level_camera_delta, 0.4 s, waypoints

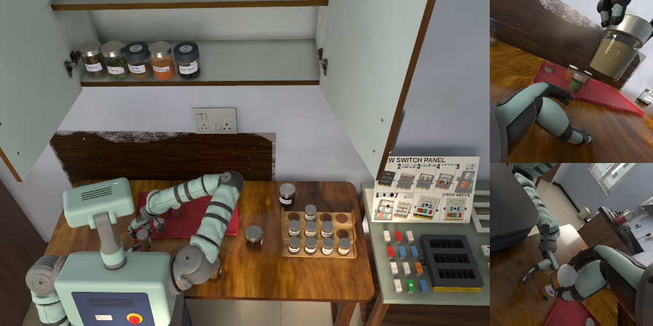R -456 1375 924, 0 100 0, -99 0 -13, 40, tips 12 12 105, 18 65 105, 3 66 105. L -462 1518 924, 92 34 21, 22 0 -97, 66, tips 13 0 104, 18 -78 106, 4 -78 106. Base. Camera 2267, -3 73 69, 100 4 0

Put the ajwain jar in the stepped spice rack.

R562444546500544500485t501513498i500492499m500495499 L500500500500500500501t500501500i500499500m500500500 B500500500
